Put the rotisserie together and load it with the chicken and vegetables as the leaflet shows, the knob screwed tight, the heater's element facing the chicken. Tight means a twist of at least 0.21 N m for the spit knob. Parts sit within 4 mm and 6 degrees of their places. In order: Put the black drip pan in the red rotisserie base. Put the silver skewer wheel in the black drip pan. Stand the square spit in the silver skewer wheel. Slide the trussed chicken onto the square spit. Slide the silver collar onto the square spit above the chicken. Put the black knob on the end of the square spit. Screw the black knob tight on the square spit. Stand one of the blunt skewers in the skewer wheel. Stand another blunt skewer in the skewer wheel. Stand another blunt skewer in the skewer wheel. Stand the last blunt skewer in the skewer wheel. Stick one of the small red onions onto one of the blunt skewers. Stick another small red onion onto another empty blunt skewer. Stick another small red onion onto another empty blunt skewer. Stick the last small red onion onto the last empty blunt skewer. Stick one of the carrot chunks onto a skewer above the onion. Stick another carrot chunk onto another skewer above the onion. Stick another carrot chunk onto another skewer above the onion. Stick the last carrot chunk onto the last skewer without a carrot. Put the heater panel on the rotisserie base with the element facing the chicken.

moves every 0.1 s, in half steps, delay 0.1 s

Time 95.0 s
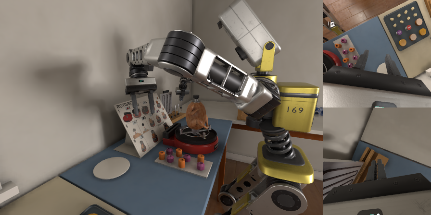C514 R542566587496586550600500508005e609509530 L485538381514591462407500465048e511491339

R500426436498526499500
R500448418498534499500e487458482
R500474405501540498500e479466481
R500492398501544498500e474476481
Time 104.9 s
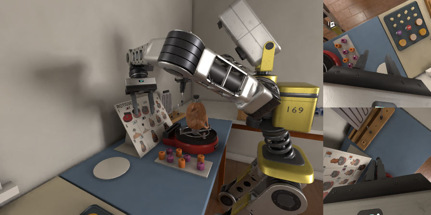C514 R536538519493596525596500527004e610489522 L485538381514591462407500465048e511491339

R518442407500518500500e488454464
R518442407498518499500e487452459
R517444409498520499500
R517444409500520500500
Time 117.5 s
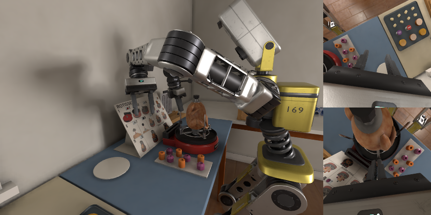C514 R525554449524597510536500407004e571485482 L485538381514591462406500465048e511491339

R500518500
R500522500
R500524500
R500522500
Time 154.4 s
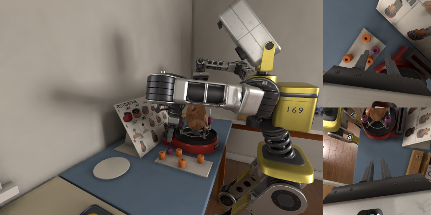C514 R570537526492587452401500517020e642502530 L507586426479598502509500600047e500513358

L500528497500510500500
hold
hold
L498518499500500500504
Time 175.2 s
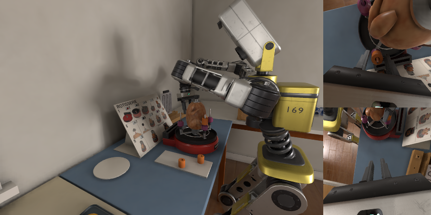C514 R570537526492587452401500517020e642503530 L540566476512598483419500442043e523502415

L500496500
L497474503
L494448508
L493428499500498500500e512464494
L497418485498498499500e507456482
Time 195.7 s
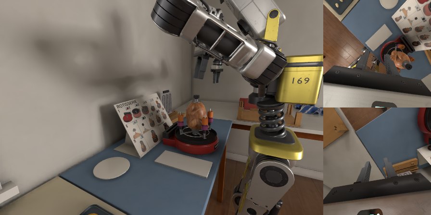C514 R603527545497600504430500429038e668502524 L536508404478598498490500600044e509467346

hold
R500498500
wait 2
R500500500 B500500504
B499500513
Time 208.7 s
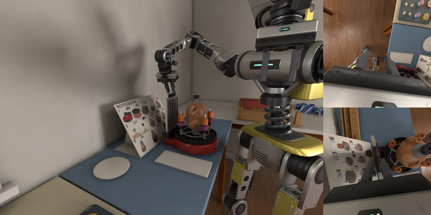C514 R513530470522590538587500451024e548457499 L572509346487598482418500557044e598466287

R479424468
R483430471
R487440474
R489456481
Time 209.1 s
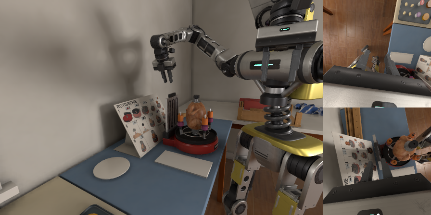C514 R509515463522590538587500451024e549451492 L572509346487598482418500557044e598466287

R492470488
R495486493
R498496499
hold
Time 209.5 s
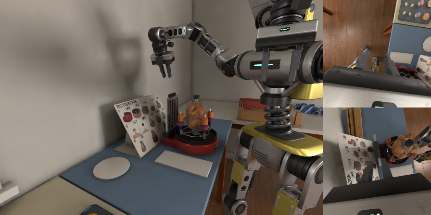C514 R508509461522590538587500451024e549448488 L572509346487598482418500557044e598466287

hold
hold
hold
hold
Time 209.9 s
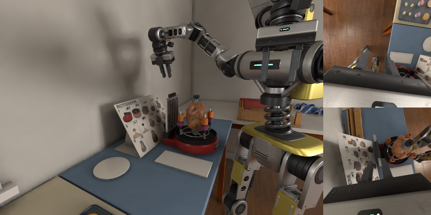C514 R508509461522590538587500451024e549448488 L572509346487598482418500557044e598466287

hold
hold
hold
hold
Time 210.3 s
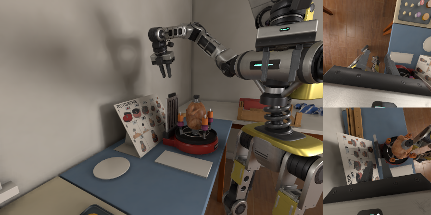C514 R508509461522590538587500451024e549448488 L572509346487598482418500557044e598466287

done
